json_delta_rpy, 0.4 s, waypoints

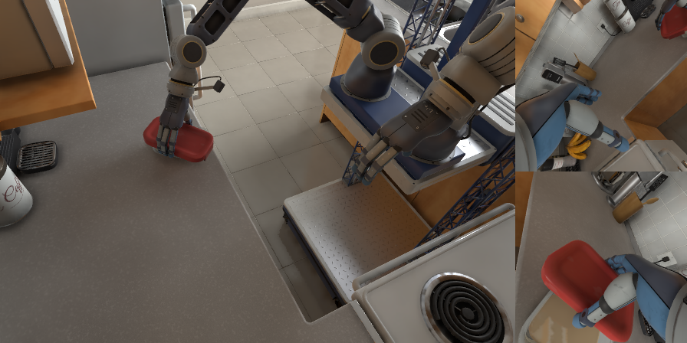R 817 -115 101, 1 0 -100, 72 70 0, 81, tips 11 -14 101, 18 95 101, 3 93 102, -10 93 100. L 574 278 332, 0 0 -100, -100 0 0, 81, tips 13 10 103, 18 -89 104, 3 -89 105, -11 -90 102. Camera 940 504 743, -32 -54 -78, -90 44 6

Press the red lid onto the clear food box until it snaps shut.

{"right": {"position": {"x": -10.4, "y": -57.2, "z": -5.6}, "rotation": {"roll": 0.1, "pitch": 0.3, "yaw": 7.1}, "thumb": {"thumb_x": -1.0, "thumb_y": 7.0, "thumb_z": 2.0}, "index": {"index_x": 0.0, "index_y": -6.0, "index_z": 2.0}, "middle": {"middle_x": 0.2, "middle_y": -1.8, "middle_z": 0.4}, "ring": {"ring_x": 0.0, "ring_y": -4.0, "ring_z": 2.0}}, "left": {"position": {"x": 0.0, "y": -0.1, "z": 0.0}, "rotation": {"roll": 0.0, "pitch": -0.1, "yaw": 0.0}}}
